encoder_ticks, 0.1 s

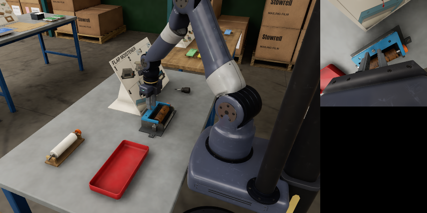R joints 26 42 96 0 42 169, 445 -185 80, 0 -1 -100, -25 -97 1, 24. Torso joints 589. Base. Camera 47 678 684, 32 -78 -54, -92 -38 1
2339,2529,3136,2043,2525,3972,24,589,0,0,2048

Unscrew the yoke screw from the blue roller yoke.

2340,2528,3138,2042,2524,3969,24,589,0,0,2048
